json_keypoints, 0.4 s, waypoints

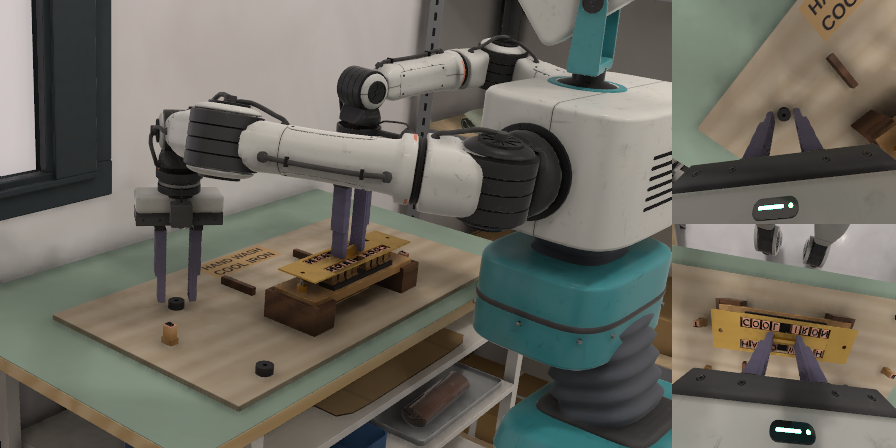R 417 32 105, 0 0 -100, -8 100 0, 40. L 566 262 35, 0 0 -100, -55 -84 0, 36. Base. Camera -451 1110 615, 61 -73 -32, -75 -66 8
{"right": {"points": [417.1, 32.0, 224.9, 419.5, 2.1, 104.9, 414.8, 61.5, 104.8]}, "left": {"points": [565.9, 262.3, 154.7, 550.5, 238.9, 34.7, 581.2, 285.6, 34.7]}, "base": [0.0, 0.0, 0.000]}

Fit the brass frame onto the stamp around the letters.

{"right": {"points": [416.7, 32.0, 221.6, 418.8, 7.0, 101.6, 414.8, 56.7, 101.5]}, "left": {"points": [566.0, 262.7, 145.5, 550.7, 239.3, 25.5, 581.4, 286.0, 25.5]}, "base": [0.0, 0.1, 0.000]}
